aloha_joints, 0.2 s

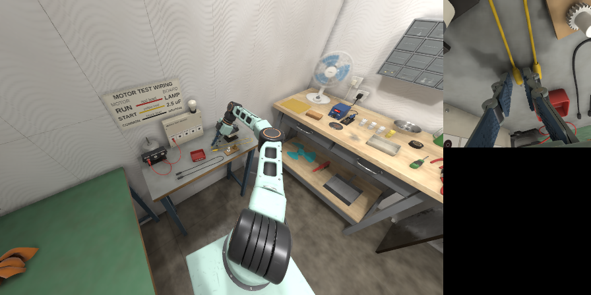R joints 48 95 84 48 -61 80 -89, 652 -147 24, 4 46 -88, -100 8 0, 20. Torso joints 400. Camera -7 101 718, 64 -29 -72, -42 -91 0
[0.842, 1.656, 1.460, 0.845, -1.072, 1.402, -1.557, 0.15, 0.400]

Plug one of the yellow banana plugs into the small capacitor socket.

[0.841, 1.659, 1.459, 0.842, -1.072, 1.400, -1.560, 0.00, 0.399]
